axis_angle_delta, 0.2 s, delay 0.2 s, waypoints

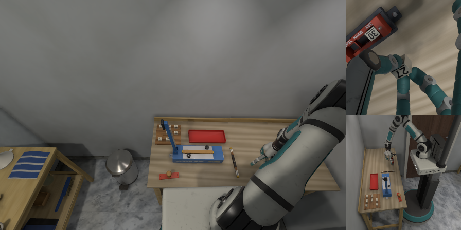R 386 -375 114, 0 -6 -100, 100 -4 0, 15, tips 0 -16 146, 89 -29 145, 9 13 146, -9 12 145, -89 -29 145. Base. Camera 18 183 1004, 62 -1 -78, -2 -100 0

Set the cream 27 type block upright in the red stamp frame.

position: -2.4 -4.4 -1.1; rotation: -0.86 0.47 -0.20 0.4; gripper: 0.1; thumb: 0.0 1.5 -0.9; index: 0.0 0.0 0.0; middle: -0.3 -1.3 -0.7; ring: 0.2 -1.2 -0.6; little: 0.0 0.0 0.0
base: 0.0 0.0 0.0
